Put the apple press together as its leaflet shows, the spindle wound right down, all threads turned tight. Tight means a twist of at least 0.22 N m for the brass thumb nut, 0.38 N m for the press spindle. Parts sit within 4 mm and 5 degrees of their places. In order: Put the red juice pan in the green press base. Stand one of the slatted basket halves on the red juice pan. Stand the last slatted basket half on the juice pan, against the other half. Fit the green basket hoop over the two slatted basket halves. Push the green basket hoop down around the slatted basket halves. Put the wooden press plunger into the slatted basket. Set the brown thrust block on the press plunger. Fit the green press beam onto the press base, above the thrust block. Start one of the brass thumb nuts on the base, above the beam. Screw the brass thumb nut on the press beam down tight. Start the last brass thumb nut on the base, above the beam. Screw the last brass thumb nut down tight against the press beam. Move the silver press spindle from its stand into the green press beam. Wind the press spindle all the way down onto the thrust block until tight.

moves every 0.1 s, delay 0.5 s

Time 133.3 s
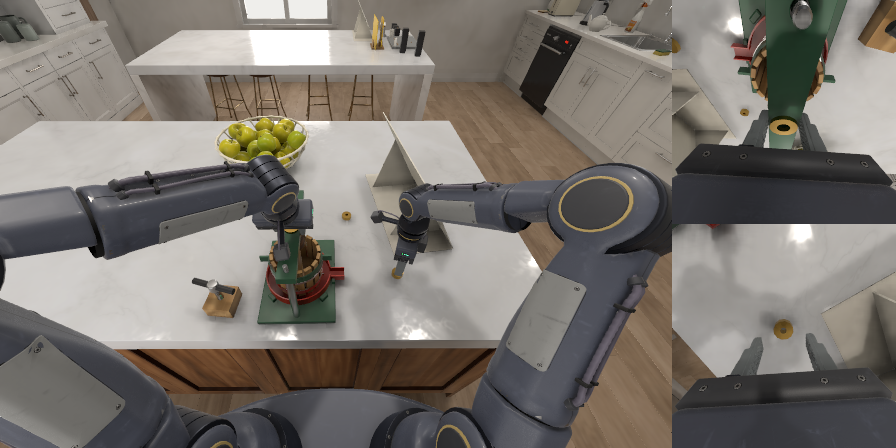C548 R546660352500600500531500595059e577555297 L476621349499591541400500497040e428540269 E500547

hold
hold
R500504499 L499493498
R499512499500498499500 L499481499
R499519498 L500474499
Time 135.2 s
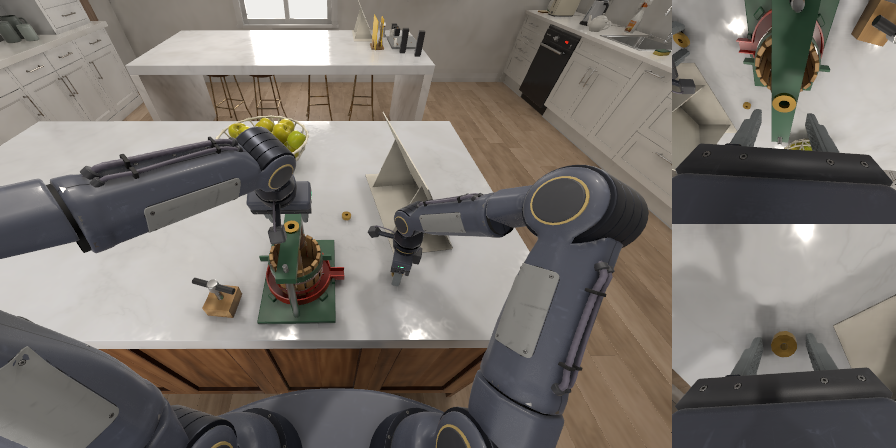C548 R546673352500600500529500596059e576560304 L476610349499592540400500497060e427540266 E500547

R500498499
R500492499
R499484499
R499479499
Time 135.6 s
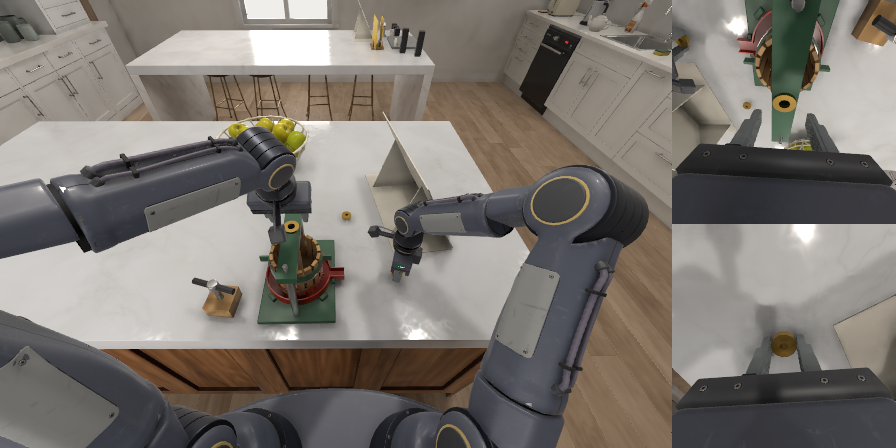C548 R546673352500600500529500596032e576560304 L476610349499592540400500497060e427540266 E500547

R500477499
R500480499
R500487499
R499494499
hold
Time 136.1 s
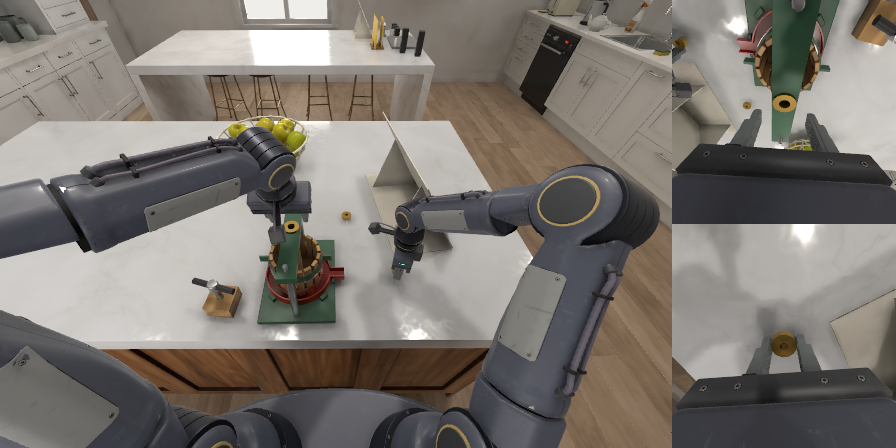C548 R546668352500600500529500596032e576559302 L476610349499592540400500497060e427540266 E500547

R500499499
hold
R499498499 L498499498500499500500
R492492495501498500500 L490499495499493500500
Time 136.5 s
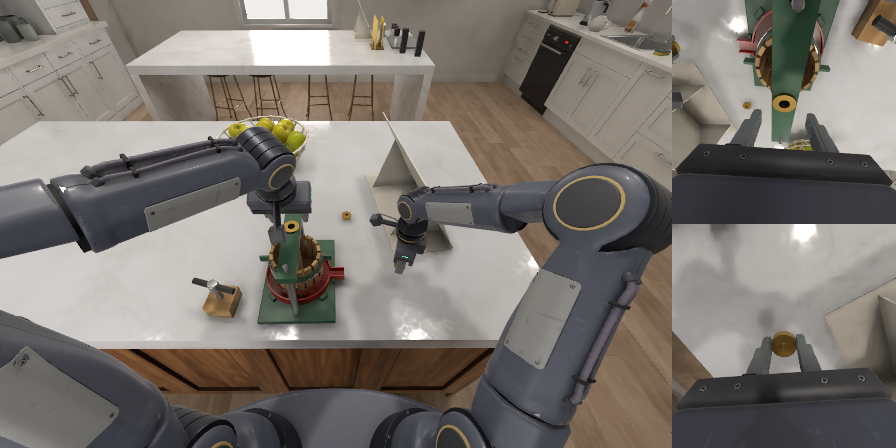C548 R546661352500600500529500596032e577556298 L476610349499592540400500497060e427540267 E500547

R483483491501495500500 L481499491498486499500
R473473486500491500500 L473498486497478499500
R466467483500487500500 L467498484496471499500
R462463482500484500500 L467498485495467498500
R461463481499483500500 L469498485495466498500
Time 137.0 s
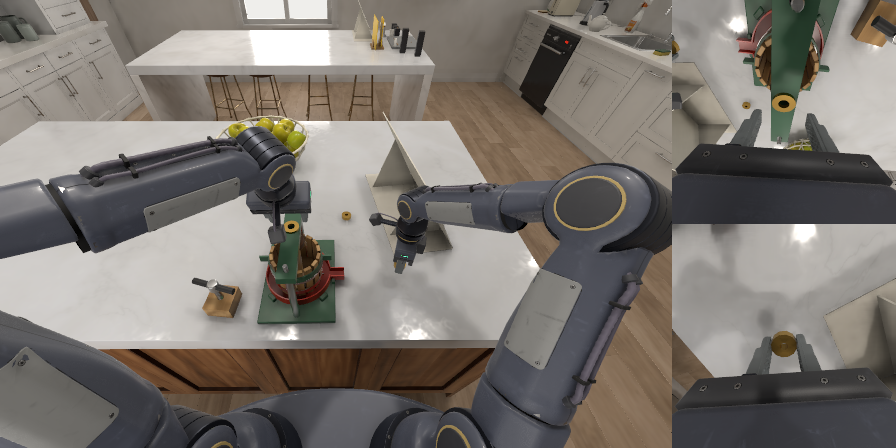C548 R545661352500600500529500596032e577555298 L475610349498592540400500496060e427540266 E500547

R461463481500482500500 L471499485496467498500
R461462481500480500500 L473499485496467497500
R462463481500480500500 L475498486497467496500
R462463482500480500500 L475498487497466496500
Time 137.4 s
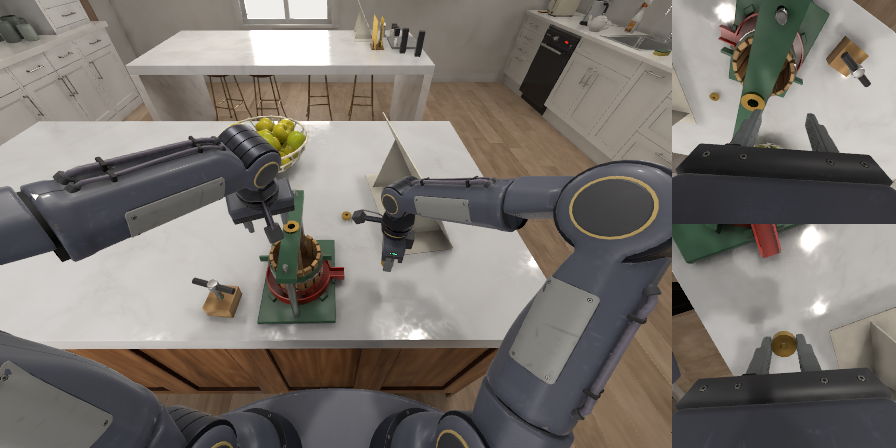C548 R533649346500600501513499599032e574551293 L463610343487594532408500460060e426539262 E500547

R463463482500480500500 L477499487498467495500
R462463481500480500500 L477499487498467495500
R462463481500481500500 L478498487499467495500
R461463481500481500500 L478498487500467495500
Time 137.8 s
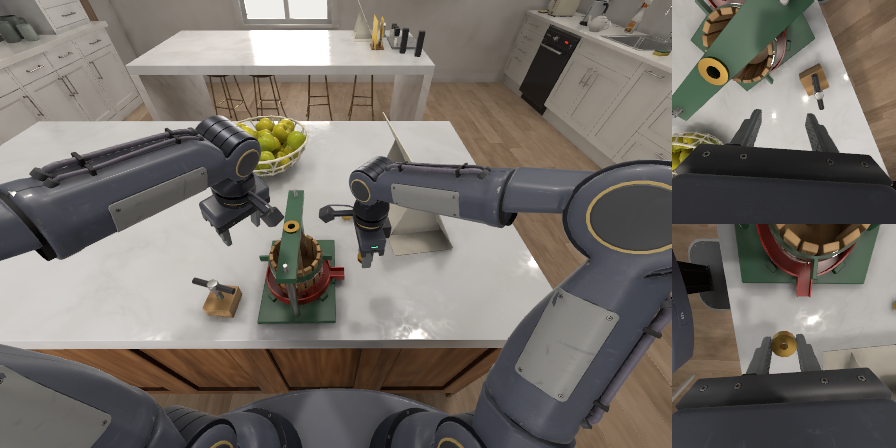C548 R516633338500600500484500599032e570547288 L450609337479596516439500420060e425539260 E500547

R462464481500483500500 L478499488500468495500
R463465481500484500500 L477498488500467495500
R466470483500486500500 L477498488501467496500
R471478485500489501500 L476498488502467496500
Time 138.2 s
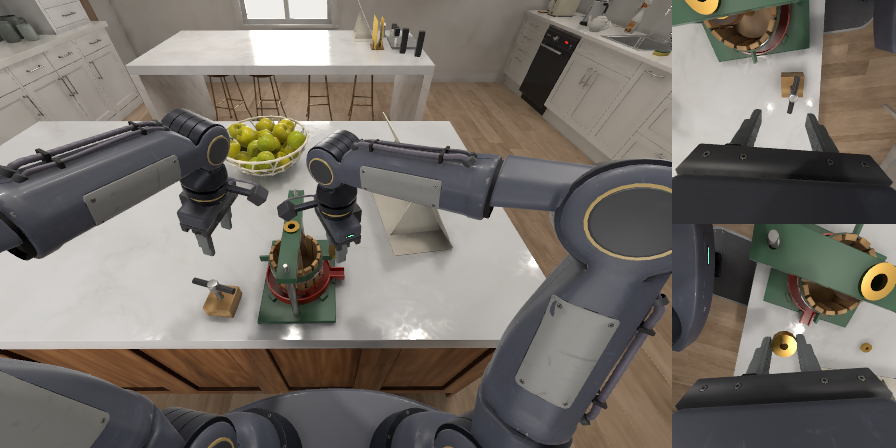C548 R499616330500600501455499589032e565545287 L440609332481598503486500401060e424539258 E500547

R483494491500493501500 L475498487503467496500
R494507496 L473498487504467496500
R501509499 L474498488503471497500
L476498489503475498500
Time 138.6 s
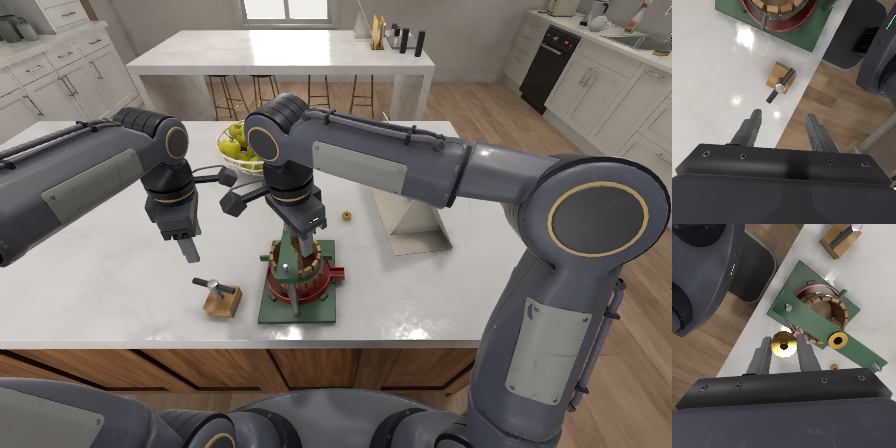C548 R483601323501600501434500575032e555545289 L430609327490599496536500407060e423539254 E500547

L480498491503481499500
L486498493502488499500
L494498496500494500500
R501499499 L499499498500498500500
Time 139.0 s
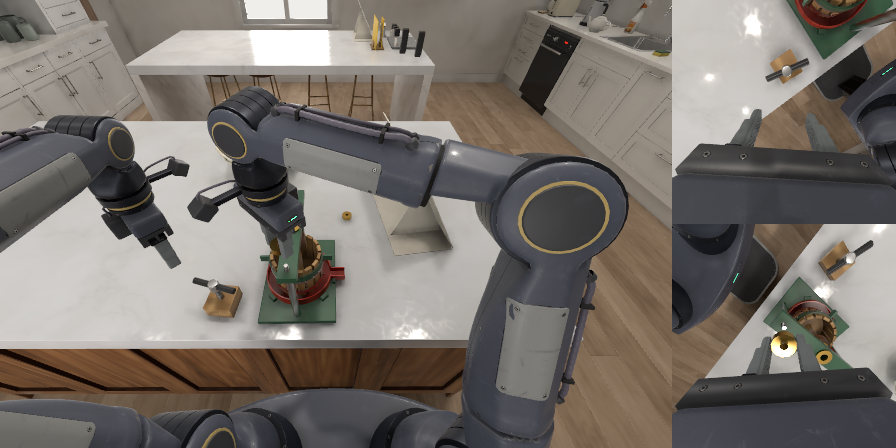C548 R476600320500600501428499569032e549546291 L418608322498600497576500435060e423539247 E500547

hold
hold
hold
hold
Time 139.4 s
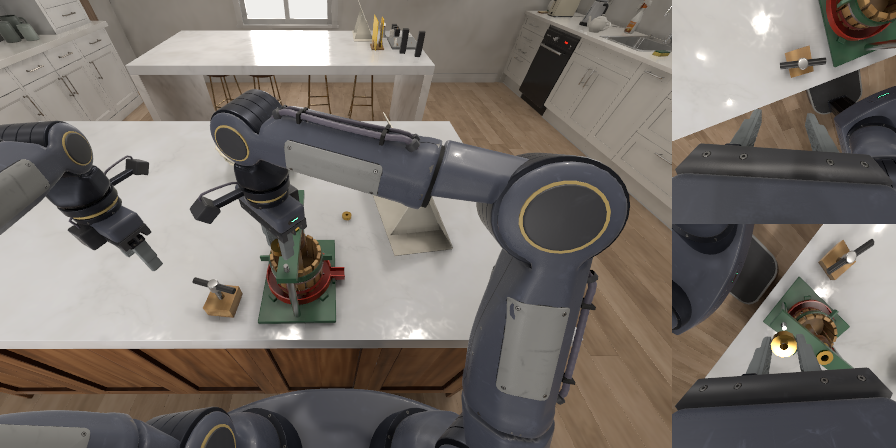C548 R476600320500600501428499569032e550546291 L410608319500600500590500456060e423539242 E500547

L502499499
R502499498 L503499499
hold
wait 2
R502509500
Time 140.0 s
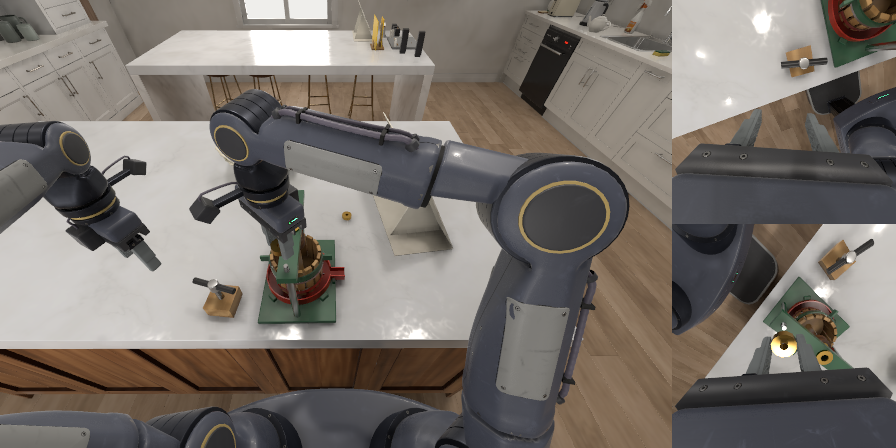C548 R476600320500600501428499569032e549546291 L410608319500600500590500457060e423539242 E500547

R502518500
R501521501499500500500
R501520501e501505509
R502517500
R502511499500499500500
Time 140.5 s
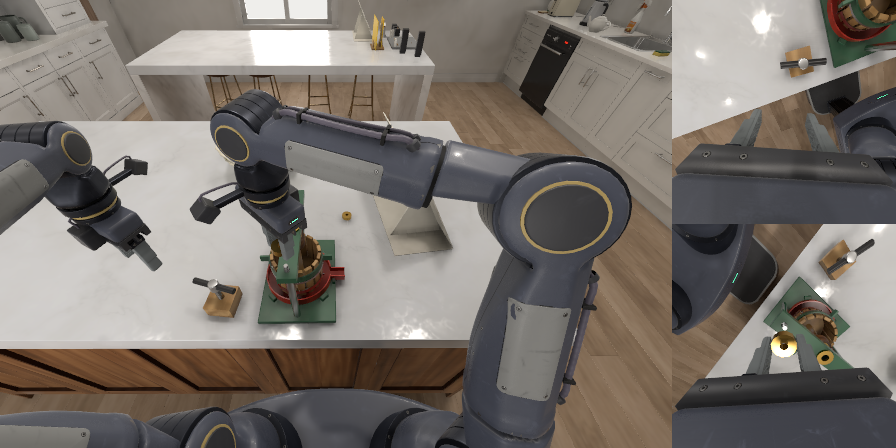C548 R477600320500600501428499569032e550546291 L411608319500600500590500457060e423539242 E500547

R501506498500491500500
R501504498500482500500
R501503499500478500500
R501503500500479500500
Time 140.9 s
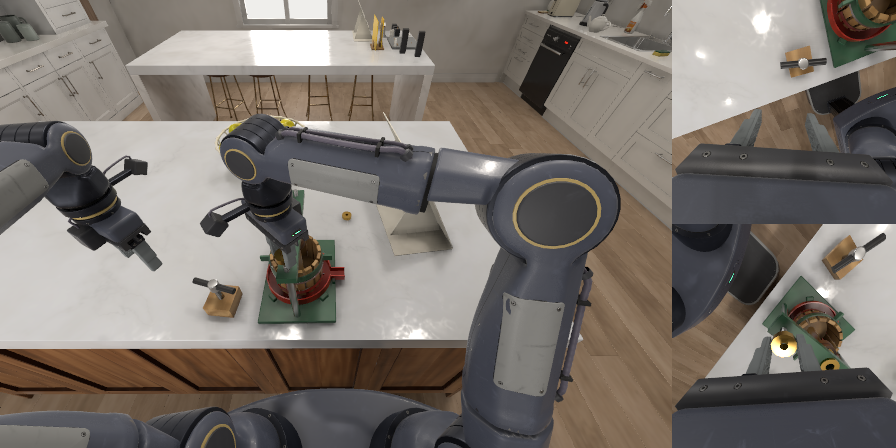C548 R477609321500600500428500569032e550547293 L411608319500600500590500457060e423539242 E500547

R501503499500479500500
R501503499500479500500
R501503499500487500500
R501503499
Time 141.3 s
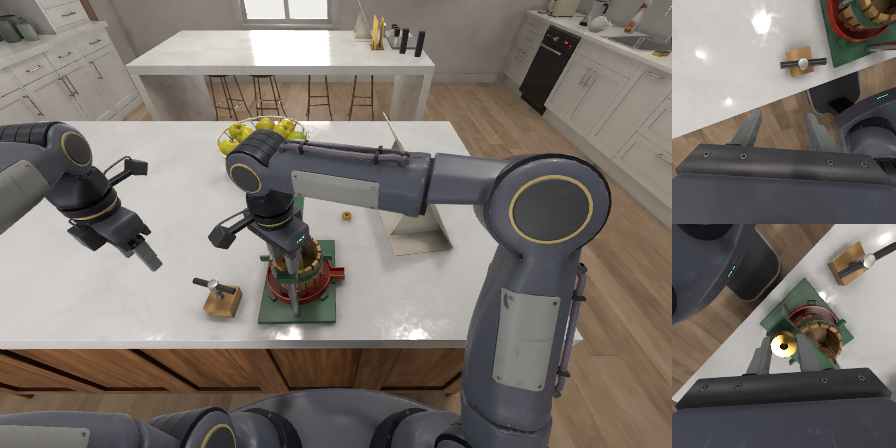C548 R477613320500600500419500559032e551549295 L411608319500600500590500457060e423539242 E500547

hold
R502501499
hold
hold
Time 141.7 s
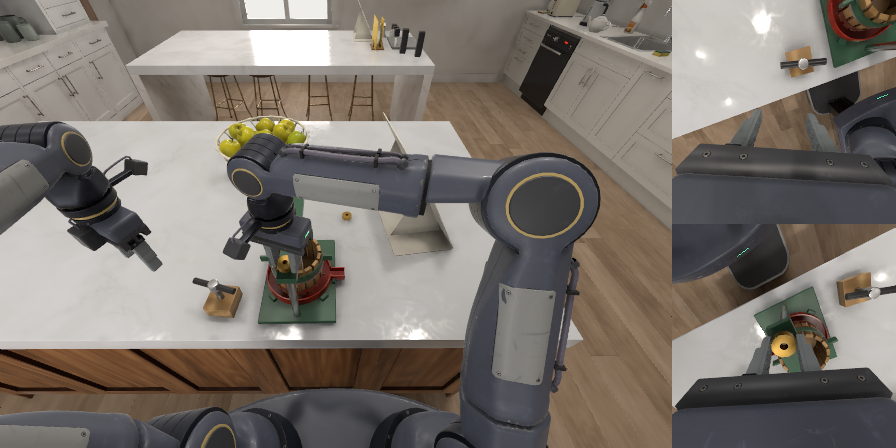C548 R477615321501600500404501530032e551550298 L411608319500600500590500457060e423539242 E500547

R502501499501524501500
R502501499501547500500
R502501499500556500500
R502501499500556500500
R502501499500556500500
R502501499500556500500
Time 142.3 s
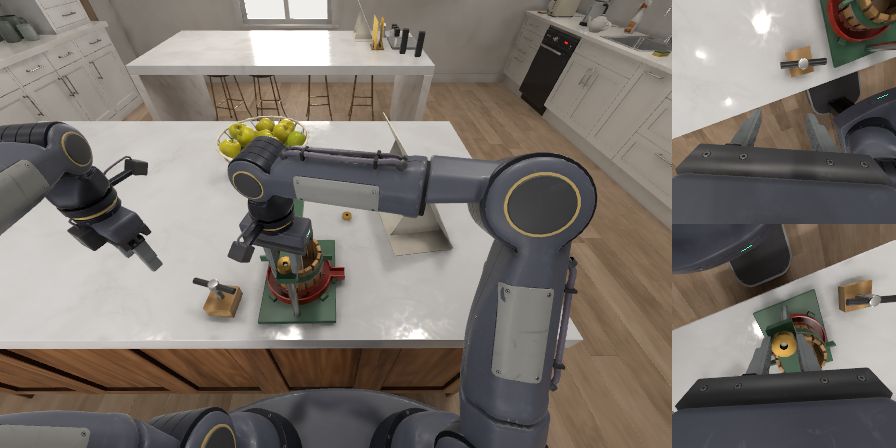C548 R477616321501600500403501526032e551551298 L411608319500600500590500457060e423539242 E500547

R502500499500556499500
R502500499500557499500
R502500499500557500500
R502500499500556500500
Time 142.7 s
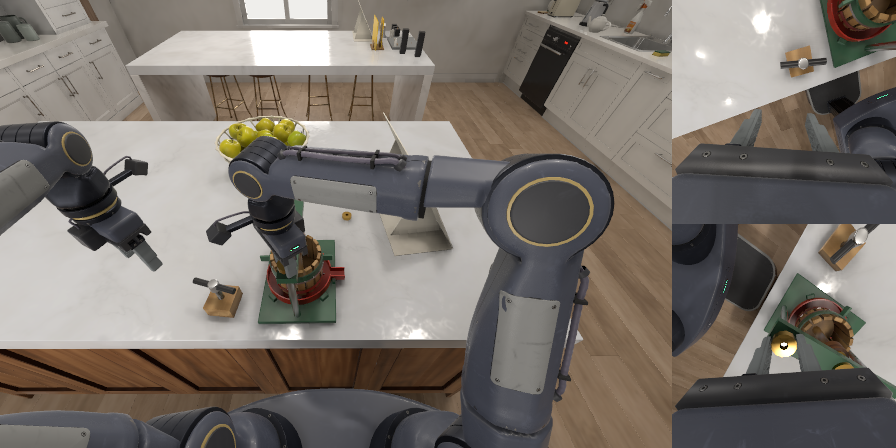C548 R477616321500600500447500585032e550547293 L411608319500600500590500457060e423539242 E500547

R502500499500555499500
R502500499500556499500
R502500499500556500500
R502500499500555500500
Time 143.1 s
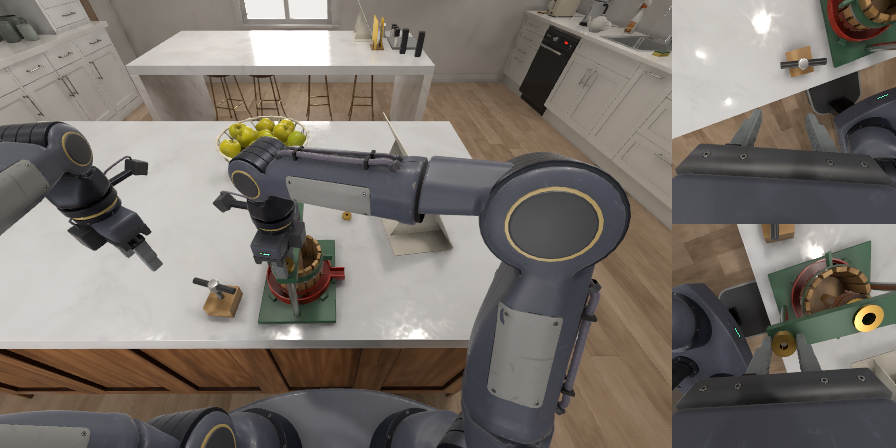C548 R477616321500600500528500596032e547544288 L411608319500600500590500457060e423539242 E500547

R502500499500555499500
R501500499500555499500
R501500499500555500500
R501500499500555500500
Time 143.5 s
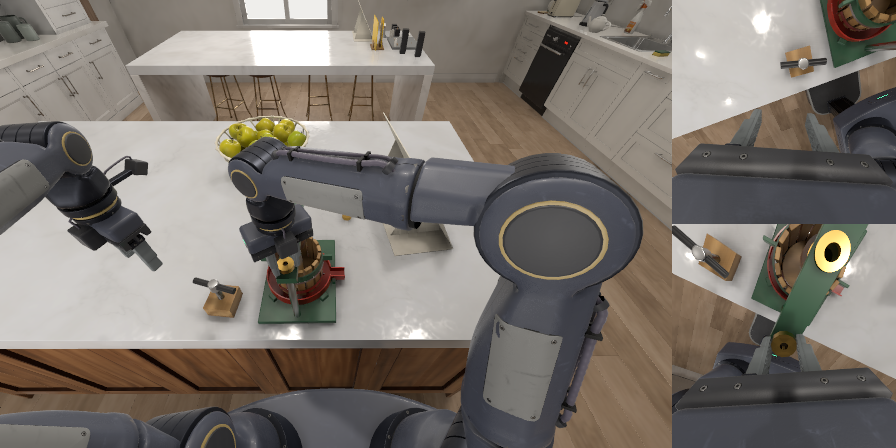C548 R477616321500600500590500544032e544542283 L411608319500600500590500457060e423539242 E500547

R501500499500555499500e493499493
R501500499500556499500
R501500499500556500500
R501500499500556500500
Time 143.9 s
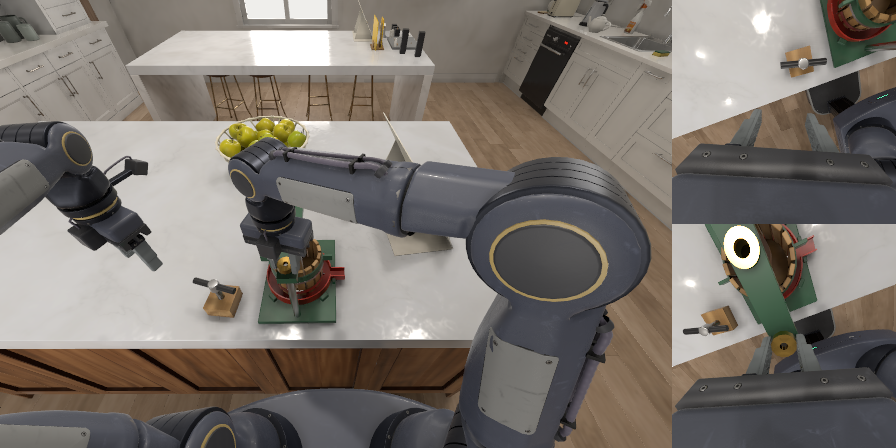C548 R477616321500600500593500463032e541540278 L411608319500600500590500457060e423539242 E500547

R501500499500554500500
R501500499500551500511
R501500499500532500500
R501500499500511500500
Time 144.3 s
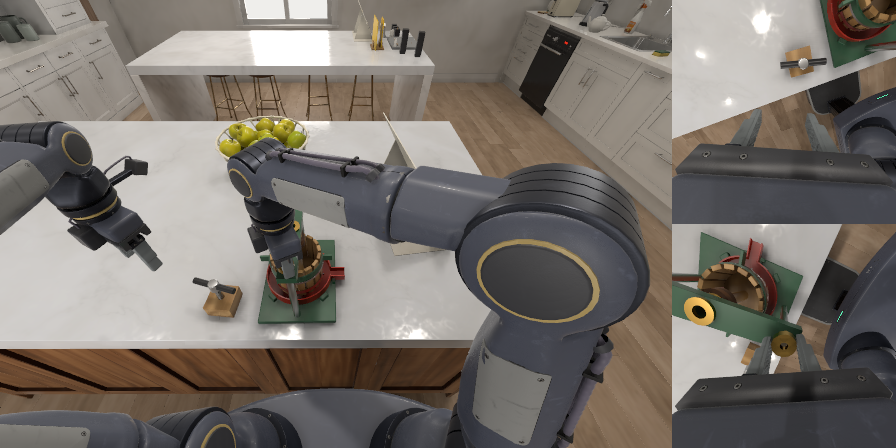C548 R476616321500600500535500407032e538540274 L411608319500600500590500457060e423539242 E500547

hold
hold
hold
hold
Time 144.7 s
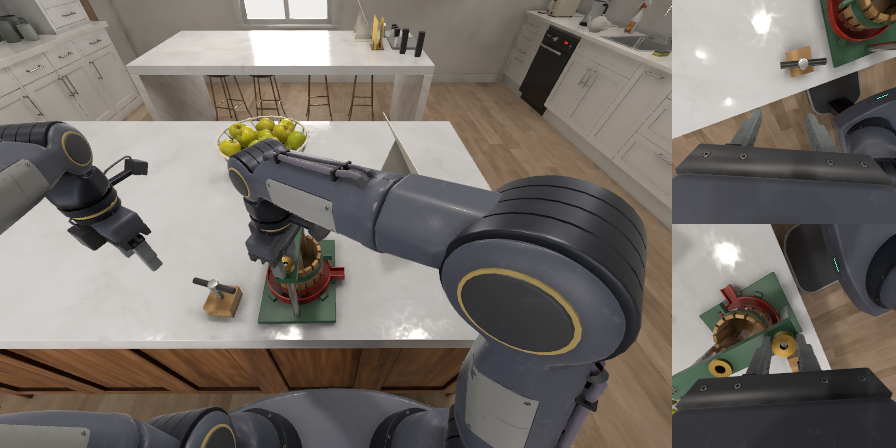C548 R477616321500600500456500410032e533539269 L411608319500600500590500457060e423539242 E500547

hold
R502499499500475500500
R502499498500450500500
R502499499500443500500
R501499499500442500500
